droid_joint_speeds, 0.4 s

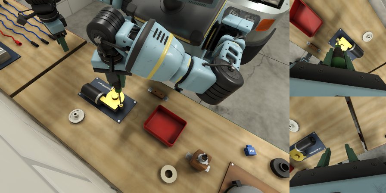R joints 153 58 -97 106 -70 104 -116, 471 -313 1025, 0 -1 -100, -26 -96 1, 46. L joints 139 11 -76 80 104 -109 -77, 503 15 1052, 0 0 -100, 49 -87 0, 29. Torso joints 322. Base. Camera 727 269 1494, -45 -28 -85, -57 82 3

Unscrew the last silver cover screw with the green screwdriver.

[0.00, 0.00, 0.00, 0.00, 0.00, 0.00, 0.00, 0.58, 0.04, 0.01, -0.05, 0.01, 0.03, 0.04, -2.01, 1.00, 0.001, 0.000, 0.000, 0.000]
